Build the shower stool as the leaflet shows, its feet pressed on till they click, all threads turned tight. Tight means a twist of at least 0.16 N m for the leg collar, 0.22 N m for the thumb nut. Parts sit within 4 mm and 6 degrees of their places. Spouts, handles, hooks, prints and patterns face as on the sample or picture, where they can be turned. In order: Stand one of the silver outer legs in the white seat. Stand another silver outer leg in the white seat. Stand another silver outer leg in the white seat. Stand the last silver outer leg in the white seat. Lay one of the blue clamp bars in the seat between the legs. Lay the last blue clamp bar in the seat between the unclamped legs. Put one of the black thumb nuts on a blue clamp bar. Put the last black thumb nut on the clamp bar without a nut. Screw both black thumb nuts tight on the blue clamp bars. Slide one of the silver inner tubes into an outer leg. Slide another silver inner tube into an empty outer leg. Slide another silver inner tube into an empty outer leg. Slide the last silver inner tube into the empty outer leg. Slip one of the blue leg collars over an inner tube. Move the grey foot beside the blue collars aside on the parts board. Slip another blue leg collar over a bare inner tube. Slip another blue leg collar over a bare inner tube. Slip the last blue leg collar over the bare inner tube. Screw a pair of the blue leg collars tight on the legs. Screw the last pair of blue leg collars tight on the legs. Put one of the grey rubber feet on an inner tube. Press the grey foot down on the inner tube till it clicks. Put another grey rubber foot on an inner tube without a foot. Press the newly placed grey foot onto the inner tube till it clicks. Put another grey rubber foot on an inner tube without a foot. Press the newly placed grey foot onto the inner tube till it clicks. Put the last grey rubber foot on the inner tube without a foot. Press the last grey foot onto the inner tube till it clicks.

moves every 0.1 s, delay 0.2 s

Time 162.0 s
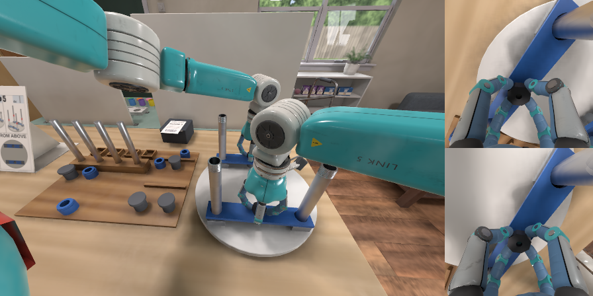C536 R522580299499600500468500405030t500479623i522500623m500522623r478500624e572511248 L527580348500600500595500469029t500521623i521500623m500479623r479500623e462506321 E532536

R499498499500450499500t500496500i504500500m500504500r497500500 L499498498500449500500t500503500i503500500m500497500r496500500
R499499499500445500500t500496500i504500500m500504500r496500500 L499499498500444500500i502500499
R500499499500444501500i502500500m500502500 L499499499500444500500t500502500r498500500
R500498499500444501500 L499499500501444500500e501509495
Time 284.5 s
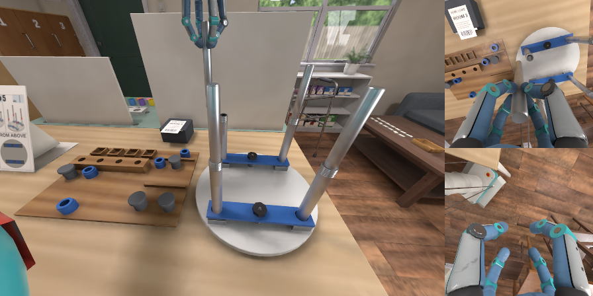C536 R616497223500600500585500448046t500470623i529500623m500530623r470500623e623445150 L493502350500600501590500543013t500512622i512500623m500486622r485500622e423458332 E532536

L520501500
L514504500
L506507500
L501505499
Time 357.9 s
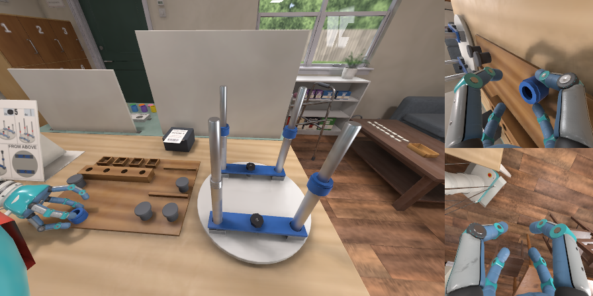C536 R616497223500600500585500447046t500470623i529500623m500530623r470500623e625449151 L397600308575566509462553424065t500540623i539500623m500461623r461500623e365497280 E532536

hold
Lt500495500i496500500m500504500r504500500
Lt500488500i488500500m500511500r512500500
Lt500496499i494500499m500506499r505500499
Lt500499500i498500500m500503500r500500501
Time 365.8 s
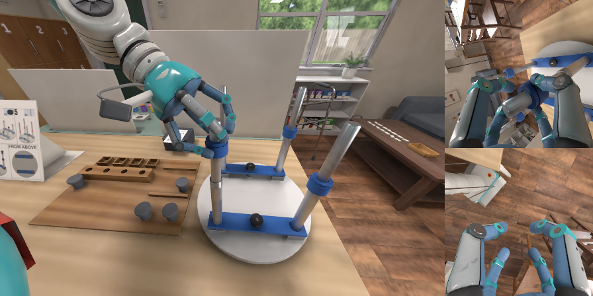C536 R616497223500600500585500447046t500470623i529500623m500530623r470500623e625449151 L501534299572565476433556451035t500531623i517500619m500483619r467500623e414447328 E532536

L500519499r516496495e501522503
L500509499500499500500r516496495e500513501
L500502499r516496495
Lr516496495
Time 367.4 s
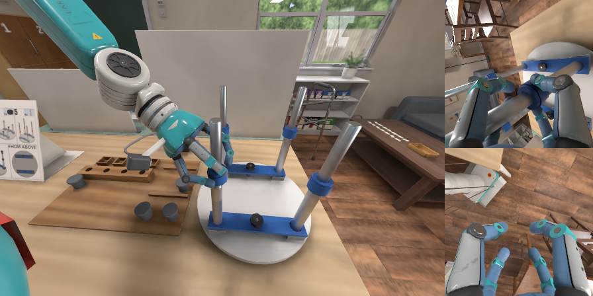C536 R616497223500600500585500447046t500470623i529500623m500530623r470500623e625449151 L500549299572566477433556451035t500531623i517500619m500483619r467500622e414462331 E532536

Lr516495495
L500499499500500501500r516495495
Lr516495495
L501499499501500502500r516495495
Lr516495495
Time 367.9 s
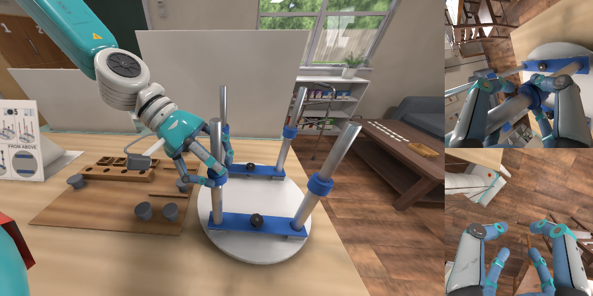C536 R616497223500600500585500447046t500470623i529500623m500530623r470500623e625449151 L500549299572566477433556451035t500531623i517500619m500483619r467500622e415462331 E532536

L501499499500500502500r516495495
L500499499500500502500t499492498r516495495
Lr516495495
L500499499501500502500r516495495
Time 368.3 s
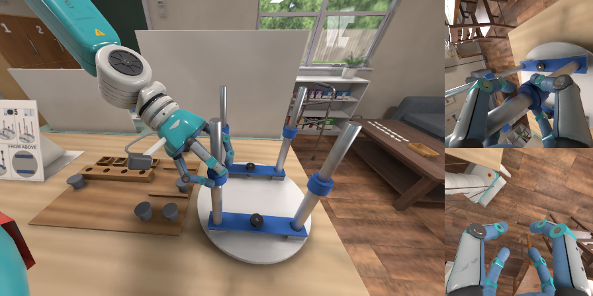C536 R616497223500600500585500447046t500470623i529500623m500530623r470500623e625449151 L500549299570568478432554451035t500531623i517500619m500483619r467500622e418460331 E532536

L500499499r516495496
L501499499500500502500r516495496
L500499499500500502500r516495496
L500499499r516495495
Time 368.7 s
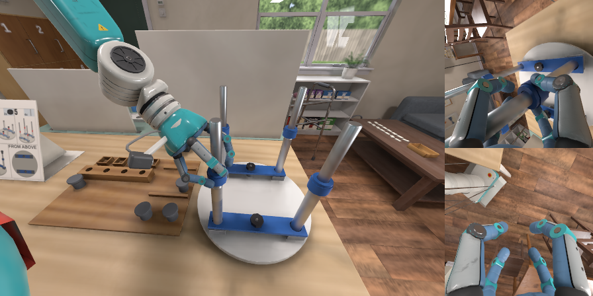C536 R616497223500600500585500447046t500470623i529500623m500530623r470500623e625449151 L500549299568570478430553452035t500531623i517500619m500483619r467500622e421457332 E532536

L501500499500500501500r516495495
L500501499500500501500r516495495
L500503499r516495495
L500505499r516495495
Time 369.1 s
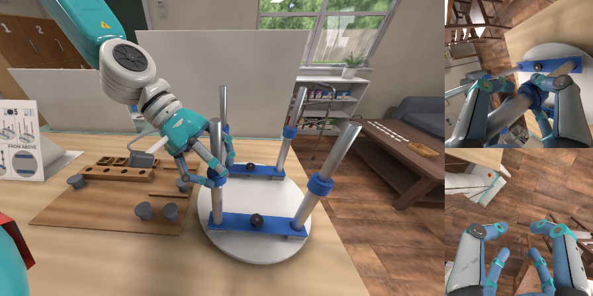C536 R616497223500600500585500447046t500470623i529500623m500530623r470500623e625449151 L500550300566572478429551452035t500531623i517500619m500483619r467500622e423456332 E532536

L500498499t499491497r516495495
Lr516495496
Lr516495495
Lr516495496
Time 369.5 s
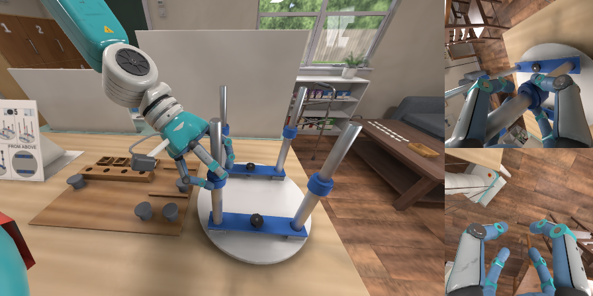C536 R616497223500600500585500447046t500470623i529500623m500530623r470500623e625449151 L500551299566572478428551452036t500532623i517500619m500483619r467500622e423456332 E532536

Lr516495496
Lr516495496
Lr516495495
Lr516495495
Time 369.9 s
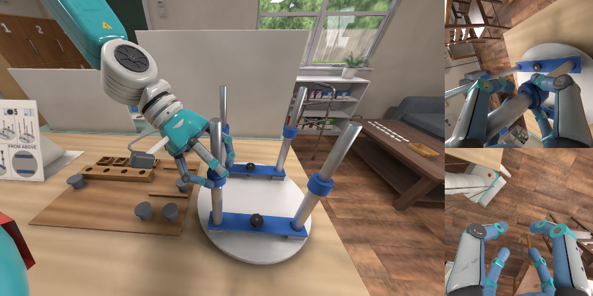C536 R616497223500600500585500447046t500470623i529500623m500530623r470500623e625449151 L500550300566572478429551452035t500532623i517500619m500483619r467500623e423456332 E532536

L499499499499500499500r516495495
L499501499r516495495
L499503500r516495495
L500504500r516495495
L500504499r516495495
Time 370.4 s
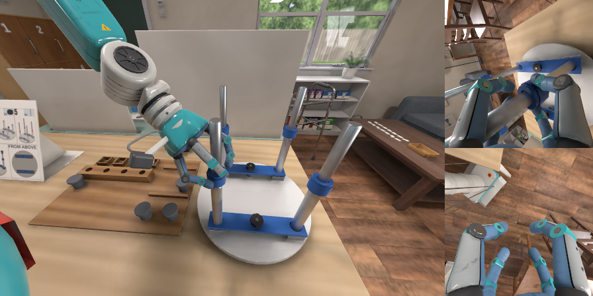C536 R616497223500600500585500447046t500470623i529500623m500530623r470500623e625449151 L500550299567571477429551452035t500532623i517500619m500483619r467500623e422457332 E532536

L500504499r516495495
L500504499r516495495
Lr516495495
L500498499r516495495
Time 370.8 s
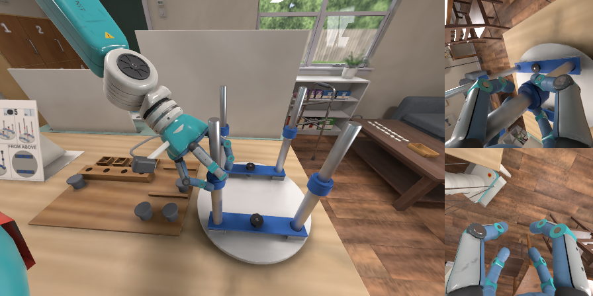C536 R616497223500600500585500447046t500470623i529500623m500530623r470500623e625449151 L500552300567571478429551452035t500531623i517500619m500483619r467500623e422459332 E532536

Lr516495495
Lr516495495
Lr516495495
Lr516495495
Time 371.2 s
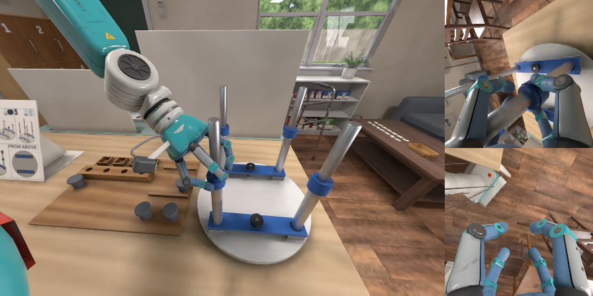C536 R616497223500600500585500447046t500470623i529500623m500530623r470500623e625449151 L500552300566571477429551452035t500531623i517500619m500483619r467500622e422459332 E532536

Lr516495495
Lt500493499r512497497
Lt500498499r504499499
L500499498500501499500t500501500i501500500m500499500r499500500
L500500499501502499500t500502500i502500500m500498500r498500500
L498499500t500503500i504500500m500496500r498500500
L492492502500500500500t500504500i505500501m500495501r497500500
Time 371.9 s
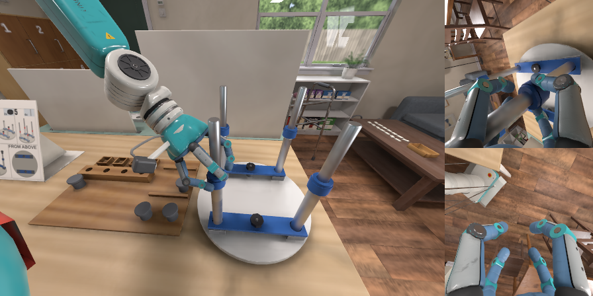C536 R616497223500600500585500447046t500470623i529500623m500530623r470500623e625449151 L500552300567571477429551452036t500532623i517500619m500483619r465500623e421460332 E532536

L485483504499498501500t500509500i516500503m500484503r492500500
L477472507t500506500i517500503m500484503
L473462509t500502501i514500503m500486503r497500501
L480452507t500499500i509500501m500491501r502500500
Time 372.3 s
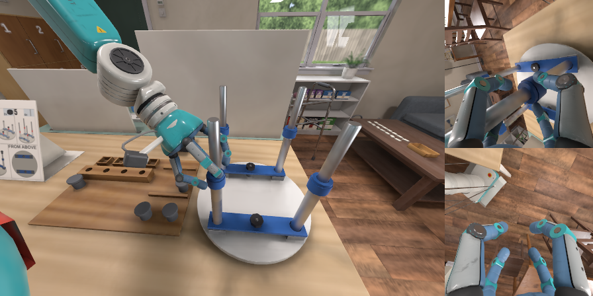C536 R616497223500600500585500447046t500470623i529500623m500530623r470500623e625449151 L497549301567571477429551452048t500537623i524500620m500476620r462500623e417457331 E532536

L491446502t500499500i505500501m500495501r503500500
L499446500
L500450500e480472474
L499460500e478487478
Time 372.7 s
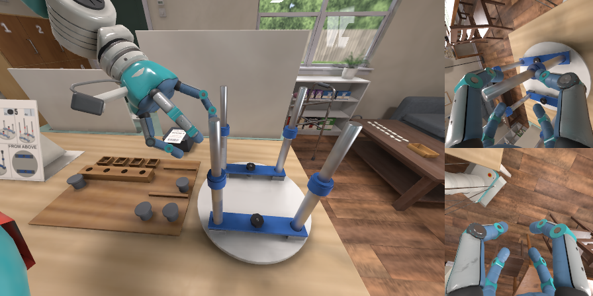C536 R616497223500600500585500447046t500470623i529500623m500530623r470500623e625449151 L489530303567571477429551451064t500539623i538500623m500462623r459500623e404440321 E532536

L498471500500500501500e482495485
L499484500e491499493
hold
L501499500
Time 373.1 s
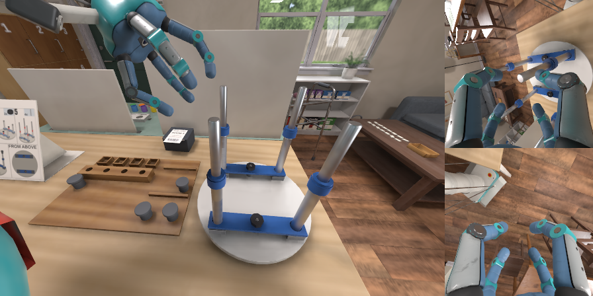C536 R616497223500600500585500447046t500470623i529500623m500530623r470500623e625449151 L489513303567571477429551451065t500540623i539500623m500461623r460500623e396432311 E532536

L500499500
hold
B497500507
B492500521
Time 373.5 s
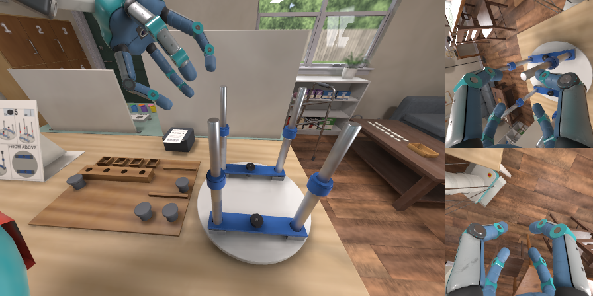C536 R616497223500600500585500447046t500470623i529500623m500530623r470500623e625449151 L489512303566571477429550451065t500540623i539500623m500461623r460500623e395432311 E532536

B487500539
R497498498 L497498497 B482500553
B478501564
R500499501 B476502574
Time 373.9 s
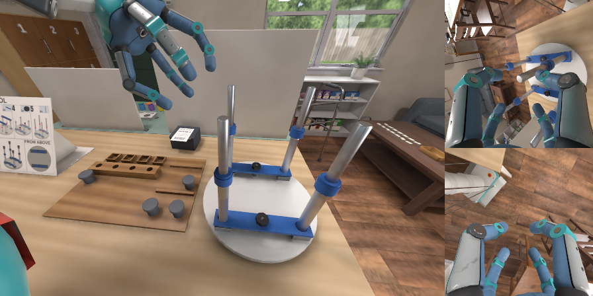C536 R616497223499600500585500447046t500470623i529500623m500530623r470500623e624449150 L489512303566571477429550451065t500540623i539500623m500461623r460500623e395432310 E532536

B476503582
L499499500 B477503583
B479505581
B482506572
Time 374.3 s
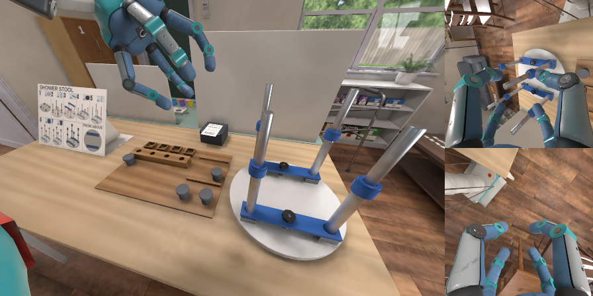C536 R616497223500600500585500447046t500470623i529500623m500530623r470500623e625450151 L489512303567571477429551451065t500540623i539500623m500461623r460500623e395432311 E532536

B486507558
B492507539
L502499500 B501508522
R501499500 B516509508
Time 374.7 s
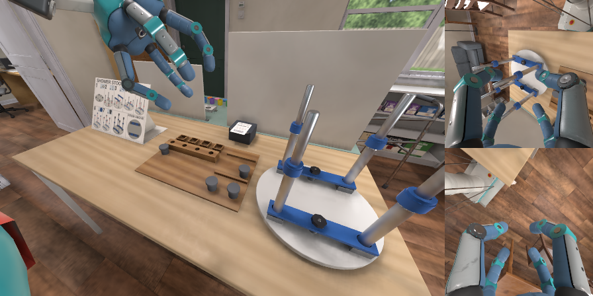C536 R616497223500600500585500447046t500470623i529500623m500530623r470500623e625450151 L489512303567571477429551451065t500540623i539500623m500461623r460500623e395432311 E532536

L502500503500500500500 B531508496
R502500504 B543505481
B549504478
B549503478
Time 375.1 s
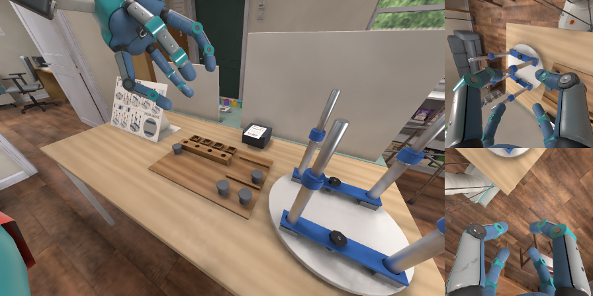C535 R616497223500600500585500447046t500470623i529500623m500530623r470500623e626449152 L489512303567571477429551451065t500540623i539500623m500461623r460500623e396432312 E532536

R499498498 B541502478
L497498497 B529502480
B514502483
hold
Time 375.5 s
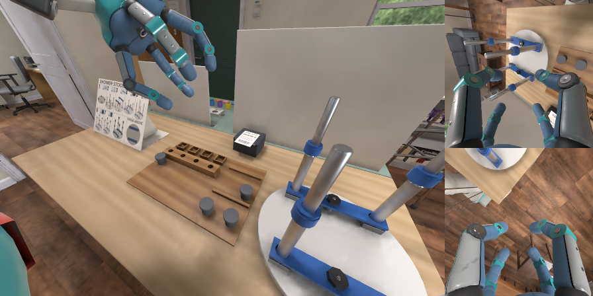C536 R616497223499600500585500447046t500470623i529500623m500530623r470500623e624449150 L489512303566571477429550451065t500540623i539500623m500461623r460500623e394432310 E532536

hold
hold
hold
hold
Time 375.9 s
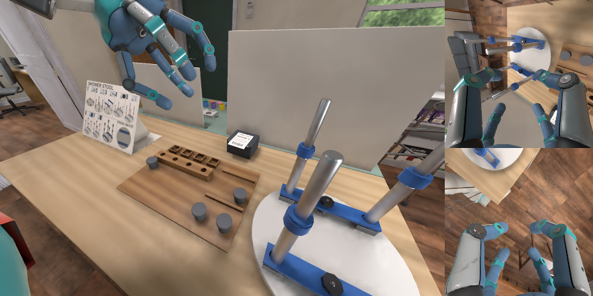C536 R616497222500600500585500447046t500470623i529500623m500530623r470500623e625449151 L489512303567571477429551451065t500540623i539500623m500461623r460500623e395432311 E532536

hold
hold
hold
hold
